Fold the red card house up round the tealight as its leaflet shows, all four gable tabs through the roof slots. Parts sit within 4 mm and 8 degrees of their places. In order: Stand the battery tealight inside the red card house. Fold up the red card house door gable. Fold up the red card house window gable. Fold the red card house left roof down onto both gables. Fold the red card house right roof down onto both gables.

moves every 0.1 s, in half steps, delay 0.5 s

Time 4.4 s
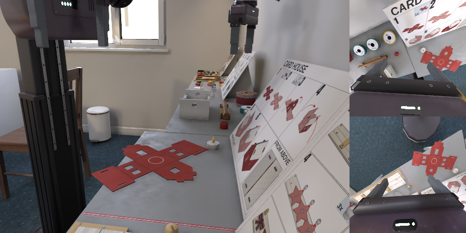C515 R455500365500600500556500583110e383411352 L549506445500600500444500417110e511420509

R497498497500500498500
R498496490501498496500
R496494483502496493500
R494492477502496491500e475500500
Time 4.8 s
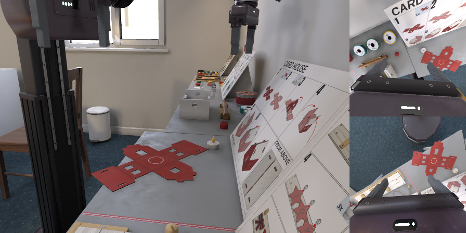C515 R455500365500600500556500583110e383411352 L549506445500600500444500417110e511420509

R493490471501496489500e469498501
R492490467503494487500e463504499
R491490465504492483500e454514497
R491490465503490481500e448518498
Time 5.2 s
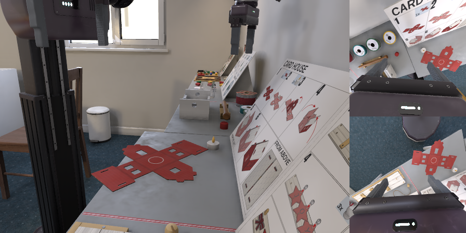C515 R455500363502600501555498583110e382412352 L549506446500600500444500417110e511420509

R491490463503488479500e446522499
R493492465502486475500e444528499
R496494468503486470500e442536500
R500496473503484468500e442546500
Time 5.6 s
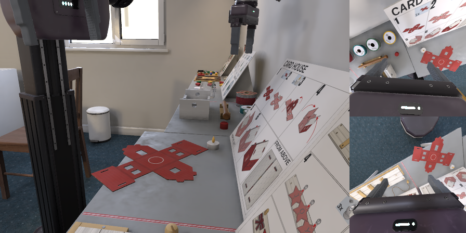C515 R454498356511599503551491585110e374413352 L549506445500600500444500417110e511420509

R505498478502480465500e446558499
R511500487499478463500e451564500
R517504494497476464500e463566499
R523508501495474464500e470570497
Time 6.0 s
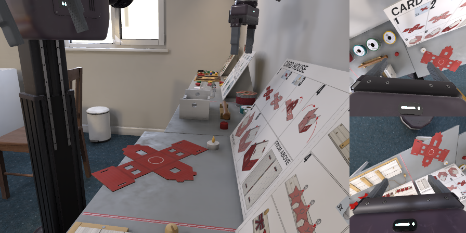C515 R453496348528596508540481590110e360418351 L549506445500600500444500417110e511420509

R525514508493474465500e481576498
R525522517490474467500e489572499
R524532523487472474500e501566496 Le500502492
R519542528483470482500e511566495
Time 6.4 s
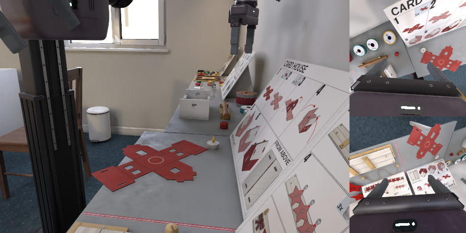C515 R455496344551585515519472594110e346432351 L549506445500600500444500417110e511420508

R515552535481468488500e519560493
R514554542480464493500e529556491
R516558548478462495500e538556489
R517558553476458496500e546550487
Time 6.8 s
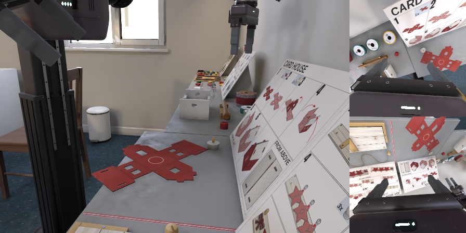C515 R461501345567571524492476597110e342449351 L549506445500600500444500417110e511420508

R519556559476454496500e552542485
R517552562474452496500e558536486
R515548562472450496500e562524485
R513546561470446497500e566514484
